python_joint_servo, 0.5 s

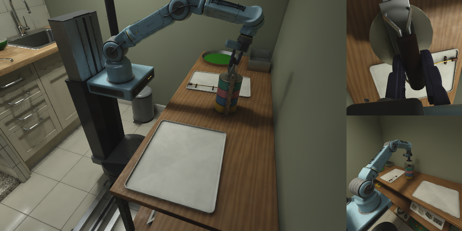R joints -13 55 -14 47 -37 110 49, 697 47 274, -18 -23 -96, -97 -14 21, 19. Torso joints 588. Camera 725 -915 659, -27 74 -61, 94 34 0
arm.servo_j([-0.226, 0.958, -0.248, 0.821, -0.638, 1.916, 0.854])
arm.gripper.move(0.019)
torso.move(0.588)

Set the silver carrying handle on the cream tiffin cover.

arm.servo_j([-0.205, 1.012, -0.309, 0.720, -0.606, 2.083, 1.063])
arm.gripper.move(0.000)
